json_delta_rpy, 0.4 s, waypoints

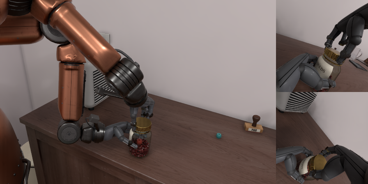R 531 -38 113, 0 -1 -100, 84 55 0, 48, tips 14 8 105, 21 66 105, 6 69 105, -8 36 47. L 530 -41 50, 60 -75 -27, -78 -62 0, 59, tips 15 -3 104, 17 -74 105, 3 -75 105, -10 -75 102. Camera 256 -577 527, 39 80 -46, 91 -42 4

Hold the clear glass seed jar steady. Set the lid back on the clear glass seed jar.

{"right": {"position": {"x": 0.8, "y": -0.6, "z": -0.5}, "rotation": {"roll": 0.2, "pitch": -0.2, "yaw": -28.8}, "grip": 0.41, "thumb": {"thumb_x": 1.7, "thumb_y": 45.0, "thumb_z": -15.9}, "index": {"index_x": -2.6, "index_y": -21.8, "index_z": -5.4}, "middle": {"middle_x": -0.9, "middle_y": -24.6, "middle_z": -8.0}, "ring": {"ring_x": 0.0, "ring_y": 0.1, "ring_z": 0.0}}, "left": {"position": {"x": -0.9, "y": 0.0, "z": -0.2}, "rotation": {"roll": -0.1, "pitch": 0.0, "yaw": 0.0}, "grip": 0.54, "thumb": {"thumb_x": 2.6, "thumb_y": -52.0, "thumb_z": -18.0}, "index": {"index_x": -0.5, "index_y": 33.0, "index_z": -7.0}, "middle": {"middle_x": 0.5, "middle_y": 19.8, "middle_z": -4.0}, "ring": {"ring_x": -0.3, "ring_y": 5.8, "ring_z": 0.0}}}
